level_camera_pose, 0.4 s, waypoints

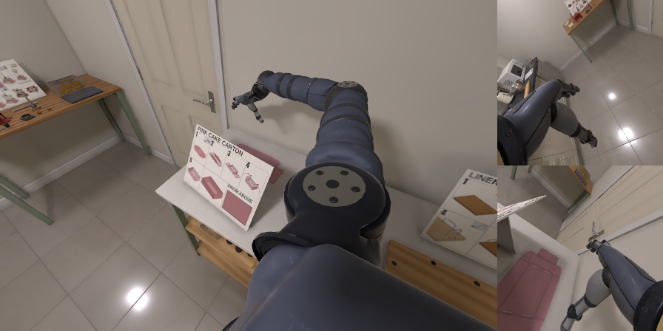R -4 474 770, 9 99 14, -75 -3 66, 96, tips 15 -36 106, 21 130 107, 4 130 108, -13 131 104, -31 125 83. L -534 407 -28, 0 100 0, 85 0 -53, 96, tips 15 12 123, 21 -106 124, 4 -106 125, -13 -107 122, -28 -104 102. Base. Head -58 46. Camera 757, 0 72 69, 100 0 0
R499619443509599514425497566096t500500500i500500500m500500500r500500500l500500500 L366602243500600500585500447096t500500500i500500500m500500500r500500500l500500500 B500500500 E500500

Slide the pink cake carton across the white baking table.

R502619440501600501434500575096i500499500
